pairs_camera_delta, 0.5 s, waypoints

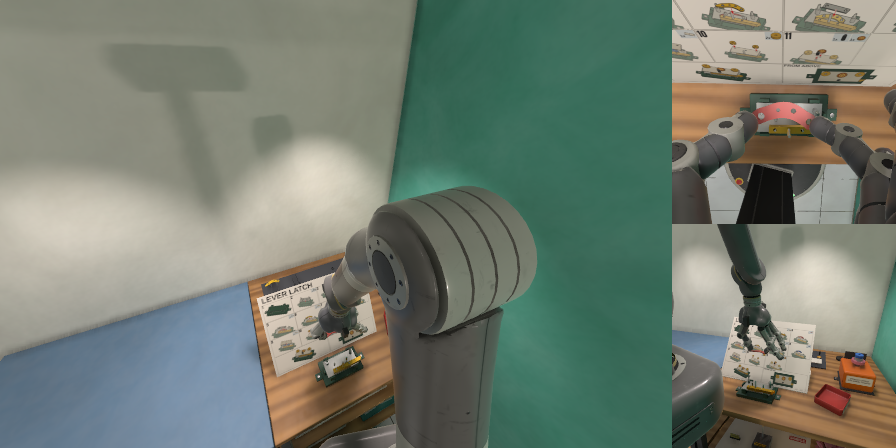R -7 357 750, -9 70 71, 92 -21 32, 47, tips 0 -36 176, 30 96 176, 0 34 178, -30 102 174. Base. Camera 909, 0 -83 -56

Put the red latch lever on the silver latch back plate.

position x=+19 y=+72 z=+20 rotation rx=+0.8 ry=-4.4 rz=-2.8 grip=-15 thumb thumb_x=+0 thumb_y=+9 thumb_z=-2 index index_x=+0 index_y=+0 index_z=+0 middle middle_x=+0 middle_y=-14 middle_z=-4 ring ring_x=+0 ring_y=+6 ring_z=-5 | base forward=+0 left=+0 turn_left=+0.0
